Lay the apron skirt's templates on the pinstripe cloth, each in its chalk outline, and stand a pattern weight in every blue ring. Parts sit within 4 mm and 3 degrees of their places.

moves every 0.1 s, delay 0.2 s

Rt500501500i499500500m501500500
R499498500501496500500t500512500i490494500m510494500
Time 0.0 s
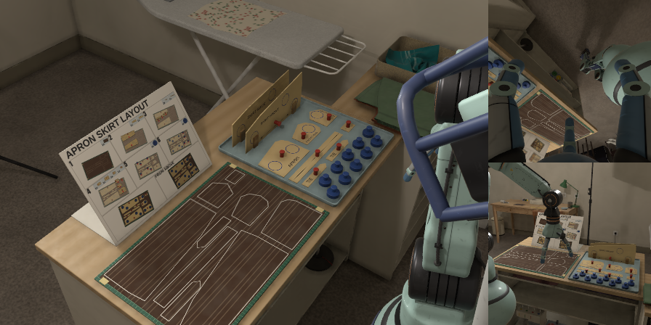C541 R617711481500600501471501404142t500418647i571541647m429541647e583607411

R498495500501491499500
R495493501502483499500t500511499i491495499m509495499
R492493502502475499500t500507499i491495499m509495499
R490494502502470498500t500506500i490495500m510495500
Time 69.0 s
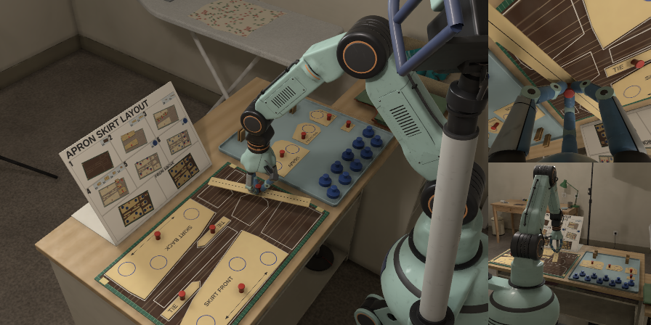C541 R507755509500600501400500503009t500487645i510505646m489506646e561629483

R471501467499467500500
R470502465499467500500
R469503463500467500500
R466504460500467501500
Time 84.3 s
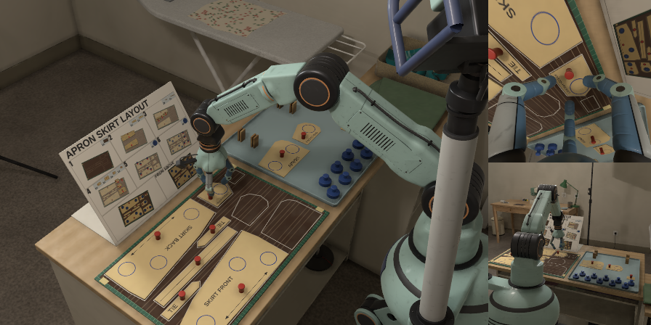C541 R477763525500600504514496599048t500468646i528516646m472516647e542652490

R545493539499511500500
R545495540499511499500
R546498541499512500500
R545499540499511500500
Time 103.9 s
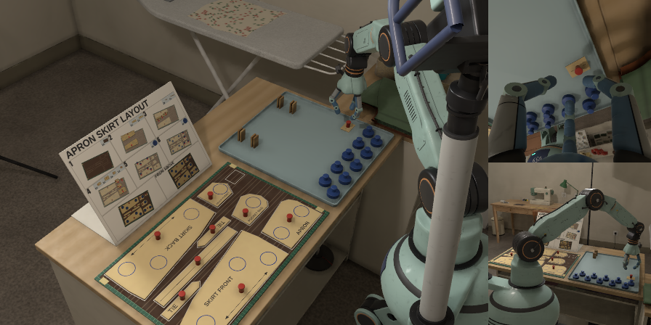C541 R589760608500600499599500488048t500468646i528516646m473516646e596654532

R502507503
hold
R500501500
hold
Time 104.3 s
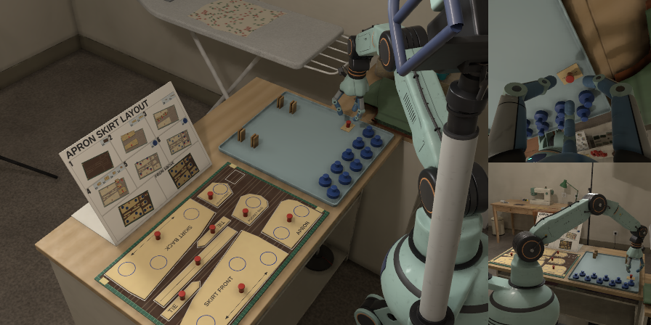C541 R591763611500600499599500488048t500468646i528516646m473516646e598659535

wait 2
R500505500t500505500i496498500m504498500
R500511500
R500516500m504498500
R500519500501500500500t500505500i496498500m504498500
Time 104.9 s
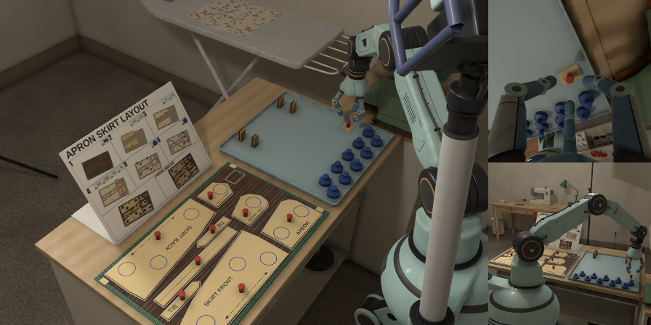C541 R591765611500600500599500488047t500469646i527516646m473516646e597660535

R500517500i496498500m504498500
R500513500t500504500i496498500m504497500
R500509500t500505500i496498500m504497500
R500506500i496498500m504497500
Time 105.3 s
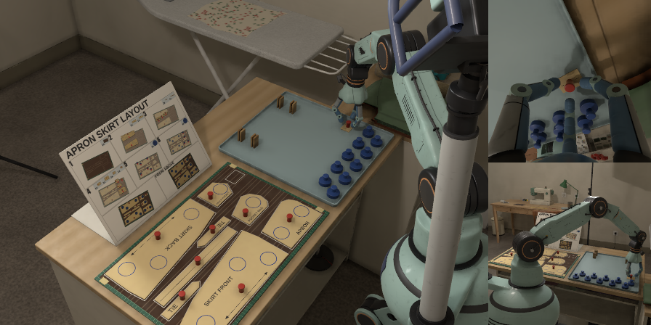C541 R591772611500600501599500488035t500476646i522513646m478513646e597663537

Rt500504500i496498500m504498500
Rt500505500i496498500m504498500
Ri496498500m504498500
Rt500505500i496497500m504498500
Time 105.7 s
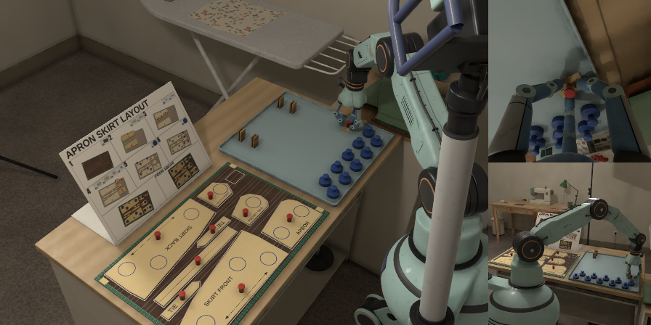C541 R591775611500600501599500488025t500480646i518511646m482510646e597665537

Rt500505500i496497500m504498500
Ri496497500m504497500
Rt500505500i496498500m504497500
R500499500t500501500i499500500m501499500
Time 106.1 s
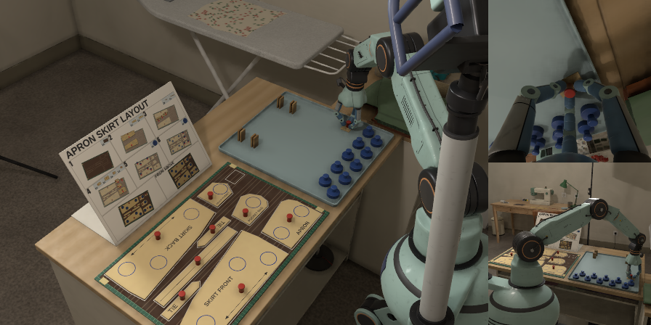C541 R591775611500600501599500488014t500486646i514508647m487508647e597665537

R500498500t500505497i493496496m507496496
R500495500t500510494i487492492m513492492
R500491500t500513493i484490490m517490489
R499486499m516491490
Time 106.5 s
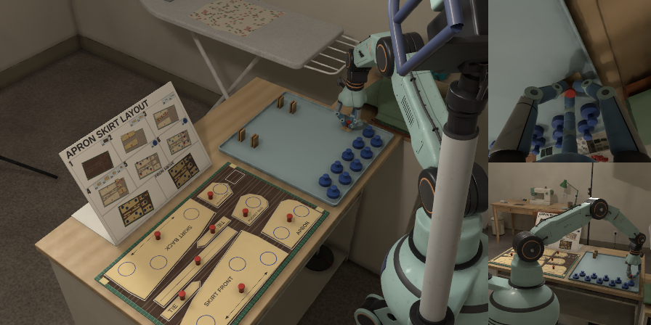C541 R591774611500600501599500488012t500488647i513507647m488507648e597665537

R497479497
R488477492t500511494i485492491
R475479485
R464484478
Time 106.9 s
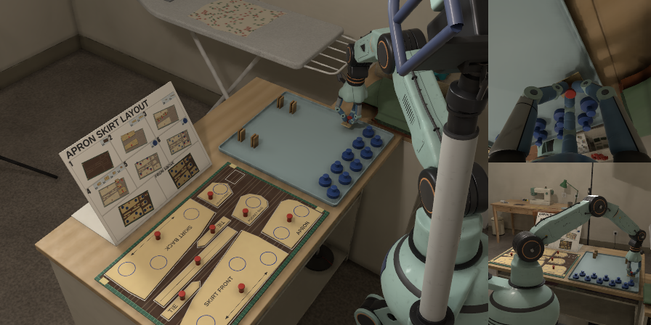C541 R590768610500600501599500488009t500489646i511506646m489507646e597660535

R456488472
R452491469
R452493469
R452495469
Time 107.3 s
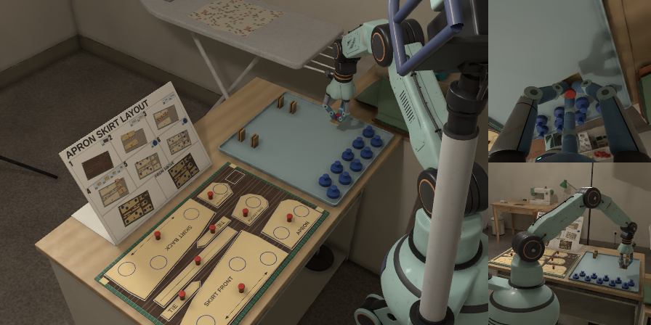C541 R576761601500600501599500488009t500489646i511506646m489507646e590651528

R451496469
R450498468499500500500
R451498468
R451499468
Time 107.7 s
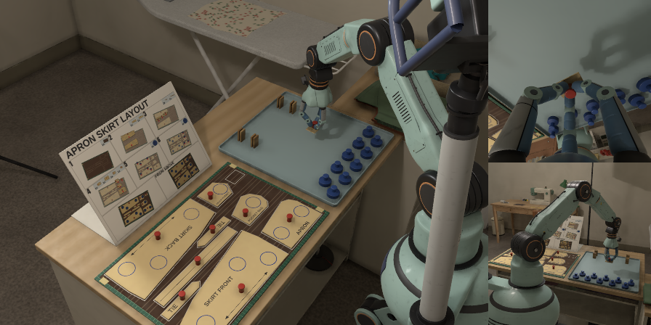C541 R554758587500600501599500488009t500489646i511506646m489507646e579645520

R450500468
R451501469
R451502468
R452503469
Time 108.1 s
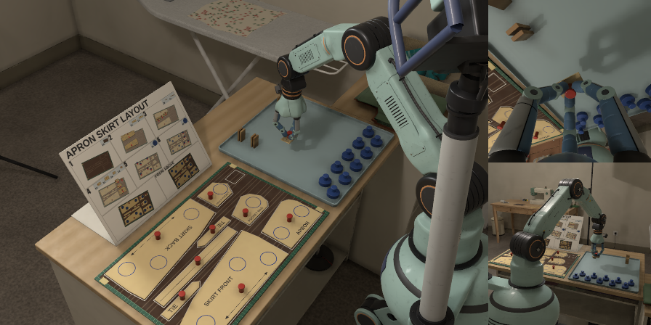C541 R535758575500600501599500488009t500489646i511506646m489507646e569644513

R452505470
R455507471
R459508474
R464510477
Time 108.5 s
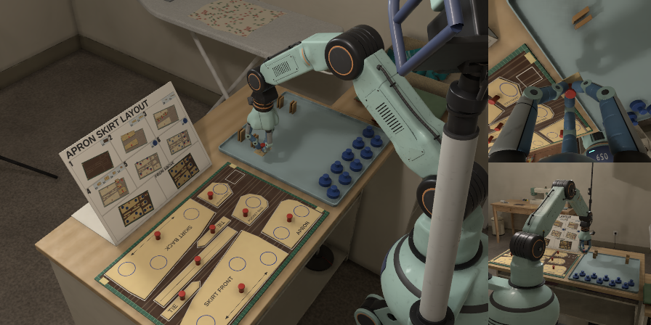C541 R510759559500600500599500488009t500489646i511506646m489507646e559646507

R471513481500500500500
R479515487
R488516493
R495515497
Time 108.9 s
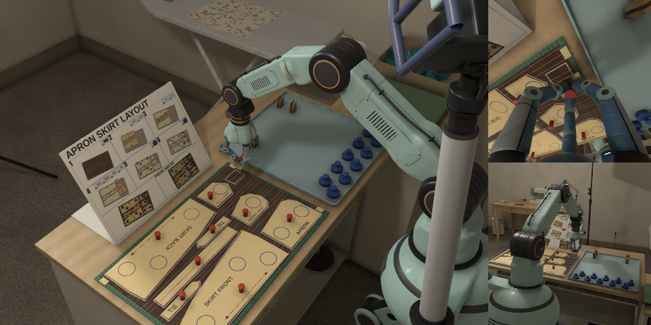C541 R495764549500600500599500487009t500489646i511506646m489507646e551652503

R499510499
R500506500
hold
hold
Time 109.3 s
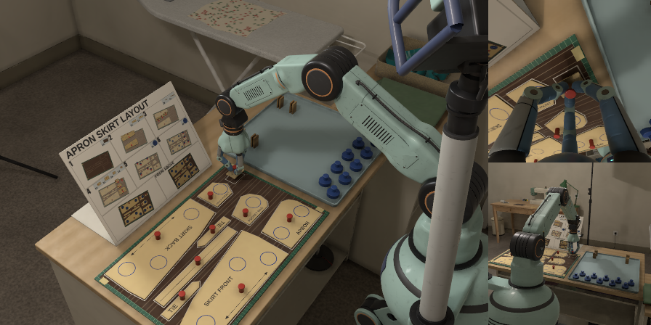C541 R491770547500600500599500487009t500489646i511506646m489507646e548657503

hold
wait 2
R500504500
R500507500500499500500
R499508500
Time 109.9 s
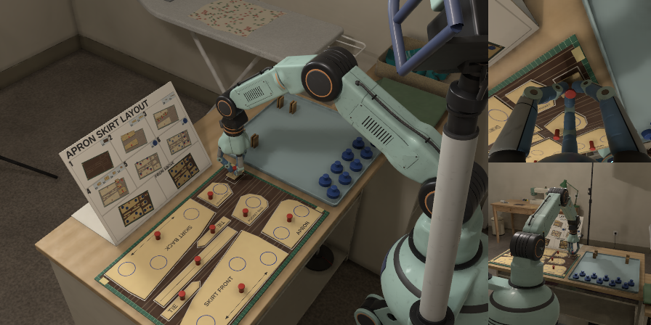C541 R491770547500600500599500487009t500489646i511506646m489507646e548657503

R499507500500499500500
R500505500
R500503500
hold
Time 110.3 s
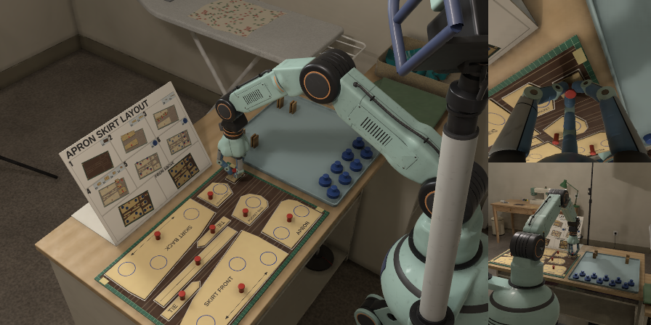C541 R491773547500600500599500489009t500489646i511506646m489507646e547659504

hold
hold
Rt500505498i492496496m508495496
R500501500t500499500i499500500m501500500
Rt500498500i502501500m498501500
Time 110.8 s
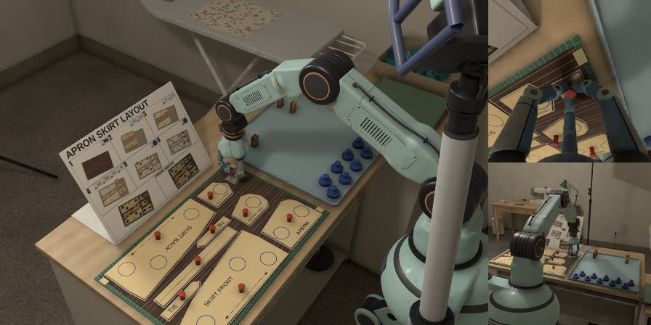C541 R491774547500600500599500489009t500489646i511506646m489507646e546660504

R500499500t500496500i504502500m496502500
R500498500t500489500i509505500m491505500
R500497500t500479500i518510500m483510500
R501494500t500483500i514508500m486508500
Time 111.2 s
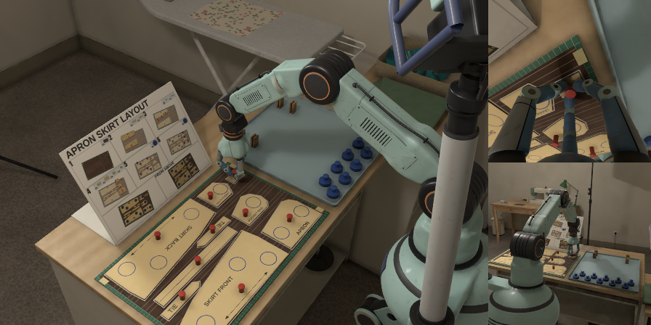C541 R491774547500600500599500489015t500486646i514508646m486508647e547660504

R501489500
R501483500i503502500
R504478499500501500500
R516477495500503500500
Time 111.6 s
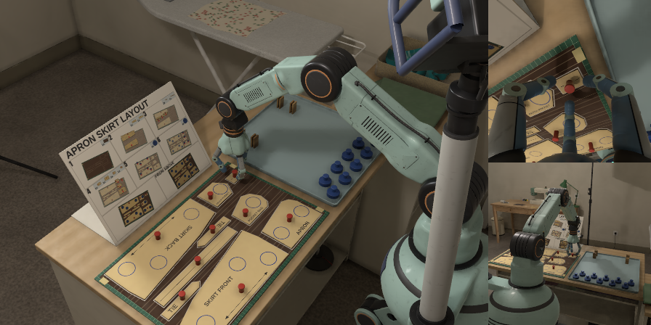C541 R491770547500600500599500489049t500467646i528516646m472516647e547658503

R530480492500505500500
R542485489500507500500
R549489487499509500500
R554492486499512499500
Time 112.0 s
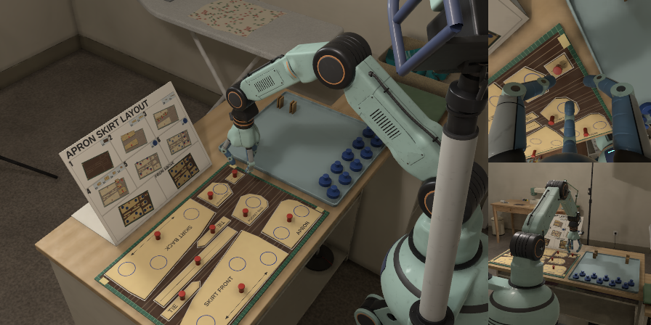C541 R500761544499600501599501483050t500467646i529516646m471517647e553647500

R555494487500513499500
R555496486500514499500
R554497486499514499500
R553499487499514499500
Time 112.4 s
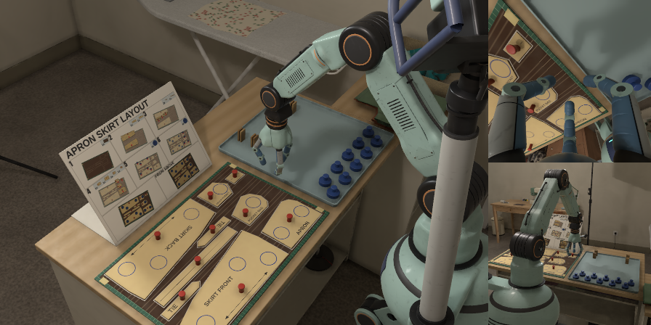C541 R524758539499600501594501466050t500467646i529516646m471517647e565633496

R552500487500513499500
R548502487500511499500
R543504488500508499500
R536505491499506499500
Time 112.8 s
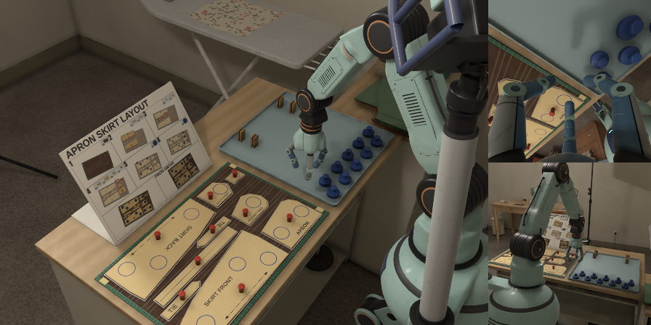C541 R547757533499600500585501447050t500467646i529516646m471517647e576624492

R530506492499504499500
R524509494500503499500
R516510496
R508508497500500500500
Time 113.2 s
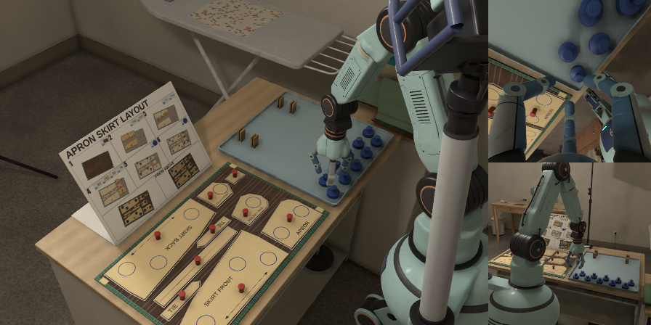C541 R563760529500600500580500440050t500467646i529516646m471517647e582621491

R504506499
hold
R500501500
hold
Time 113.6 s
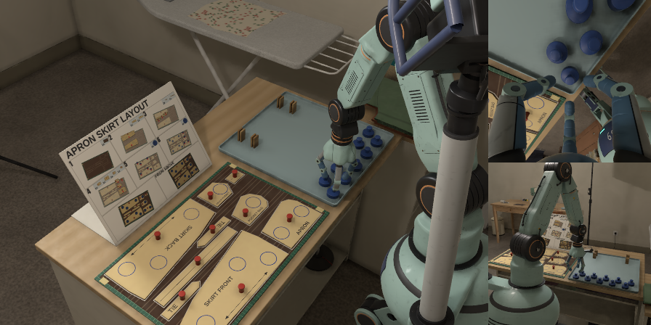C541 R566763528500600500580500440050t500467646i529516646m471517647e583622494

hold
hold
R500505500t500504500i496498500m504498500
R500511500
R500514500t500504500i496498500m504498500
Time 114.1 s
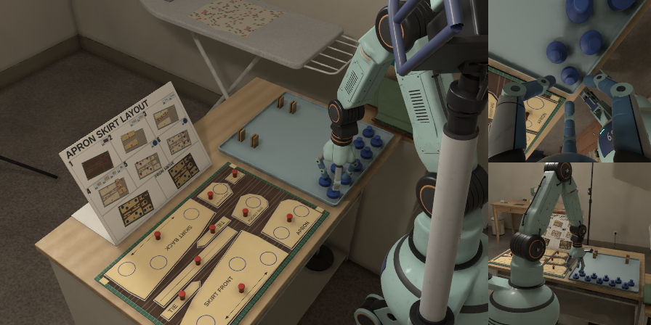C541 R566764528500600500580500440050t500467646i529516646m471517647e582622494

R500515500t500504500i496498500m504497500
R500513500t500504500i496498500m504497500
R500509501t500504500i496498500m504497500
R500506500t500504500i496498500m504498500
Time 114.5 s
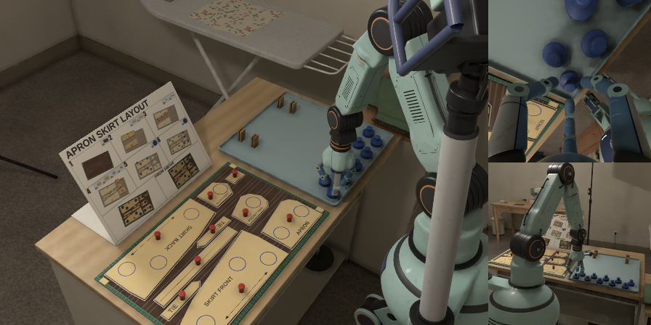C541 R566770528500600500580500440040t500472646i524514646m476514647e580625498

R500503500t500504500i496498500m504498500
Rt500504500i496498500m504498500
Rt500504500i496497500m504498500
Rt500504500i496497500m504498500
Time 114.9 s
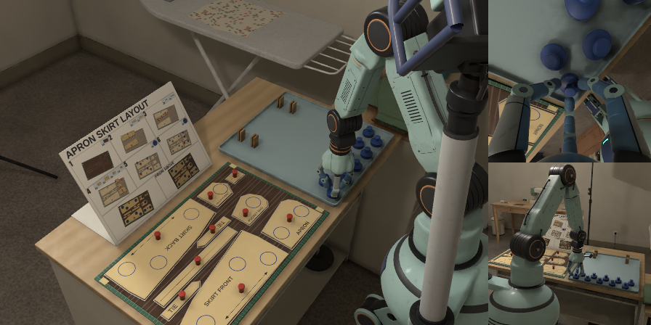C541 R566772528500600500580500440030t500477646i519511646m480511647e579627500

Rt500504500i496497500m504498500
Rt500504500i496498500m505497500
Rt500504500i496498500m505497500
Rt500504500i496498500m505497500
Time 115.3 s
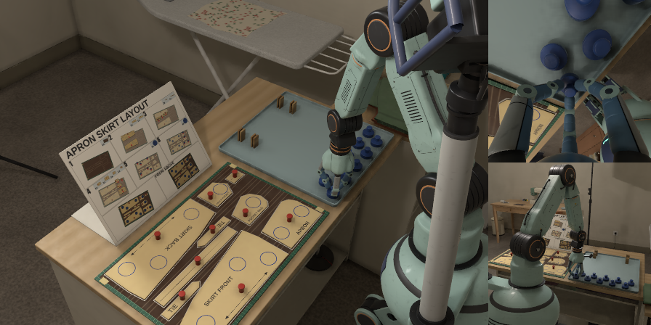C541 R566772528500600500580500440021t500482646i516509647m484509647e579627500

Rt500504501i499500500m501500500
R500499500t500501499i497498498m503498498
R500498500500501500500t500507496i489494493m511494493
R500495500t500512492i481489488m519489488
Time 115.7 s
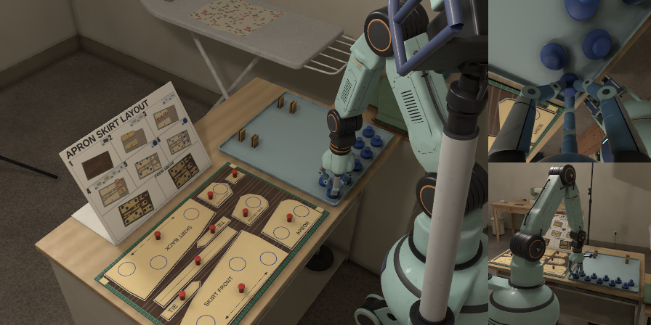C541 R566772528500600500580500440015t500485647i514508647m487508648e579627500

R500490500t500515492i479488487m521488486
R499484499500499500500i480489488
R497477496500498500500m520489487
R490476487500497500500
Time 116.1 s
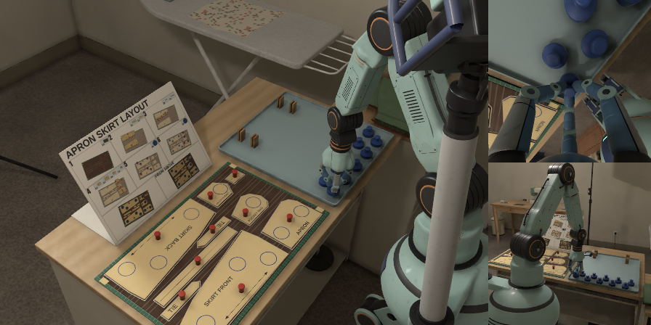C541 R566770528500600500579500439012t500486645i512507646m488506646e580626498

R481479476500494500500
R472483467500490500500
R466486461500487500500
R464490457499485500500
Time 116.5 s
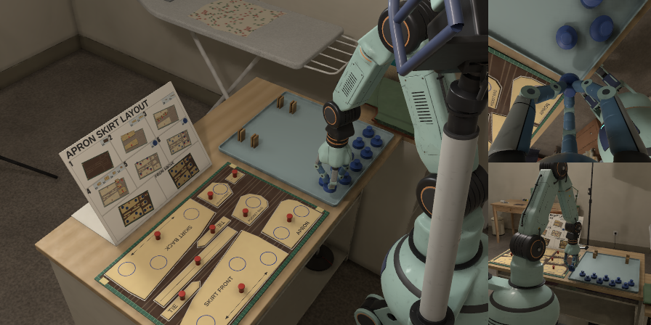C541 R562760522500600500582501443011t500486646i512507646m488506646e582619488

R463492455499482500500
R463494455499480500500
R462495455499479501500
R461496455499478501500
